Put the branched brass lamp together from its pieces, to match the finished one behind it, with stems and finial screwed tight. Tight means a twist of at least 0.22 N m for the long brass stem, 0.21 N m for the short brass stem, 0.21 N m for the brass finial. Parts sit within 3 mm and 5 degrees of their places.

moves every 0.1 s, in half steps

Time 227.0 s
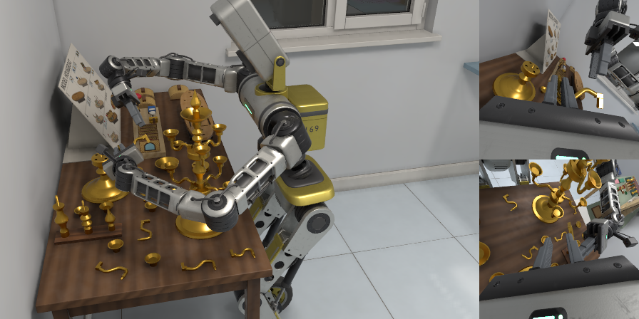C530 R420670605547567443491439421028e439653690 L406682590470506595585456529009e487682503

L506508556513512511500
L506504536509508505500
L504500520504504502500
L501498508
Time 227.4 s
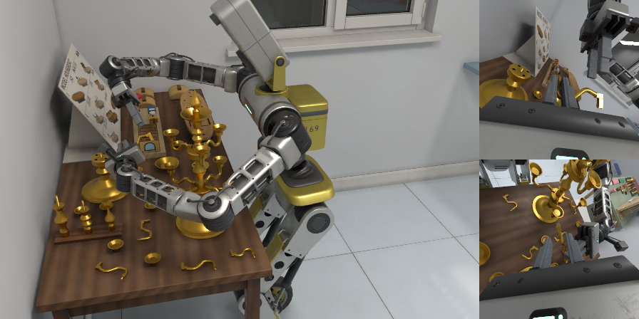C530 R420670605547567443491439421028e439653690 L407683596475500597588457523009e484687509

hold
hold
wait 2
R509506493
R519512488502500502500
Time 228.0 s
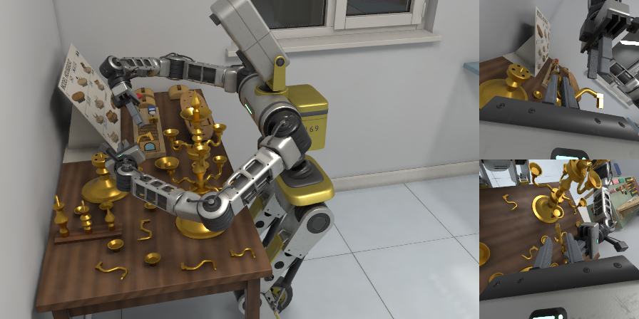C530 R421671605547567443491439421028e439653690 L407683597475500597588457523009e484687510

R524520483
R524524479
R520524480
R514518484
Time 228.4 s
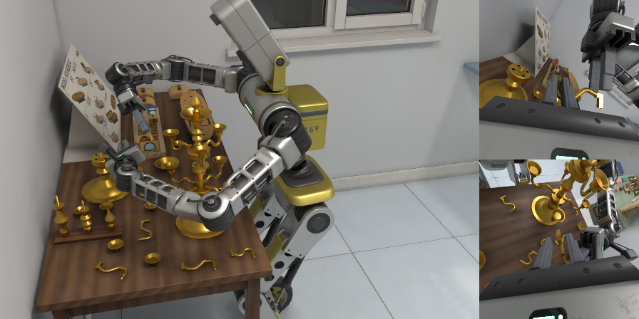C530 R426676601547568444491440420028e439655690 L407683597475500597588457523009e484687510

hold
R502502498
hold
hold
R500500500500500500472
